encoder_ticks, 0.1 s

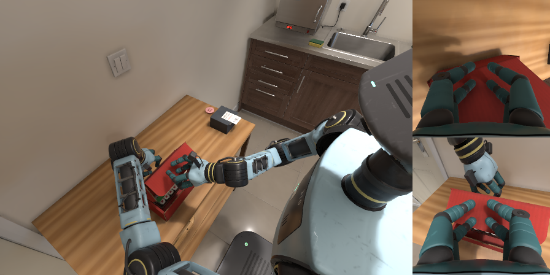R joints 25 13 -61 124 -19 -80 139, 471 42 210, 87 25 -43, 28 -96 0, 18, tips 18 -17 131, 19 17 131, -19 15 131, -19 -17 131. L joints 60 15 -50 67 61 -83 118, 603 45 136, 16 -35 -92, -19 -93 32, 20, tips 18 18 131, 19 -18 131, -19 -18 131, -19 18 131. Torso joints 721. Base. Camera 194 278 789, 36 -55 -75, -83 -56 2
2335,2199,1355,3461,1832,1133,3626,18,18,-17,131,19,17,131,-19,15,131,-19,-17,131,2729,2215,1477,2809,2740,1100,3387,20,18,18,131,19,-18,131,-19,-18,131,-19,18,131,721,0,0,2048

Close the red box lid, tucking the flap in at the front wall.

2286,2284,1312,3434,1691,1320,3739,18,18,-17,131,19,17,131,-19,17,131,-19,-16,130,2704,2253,1479,2908,2727,1101,3415,20,18,19,131,19,-18,131,-19,-18,131,-19,19,131,721,0,0,2048
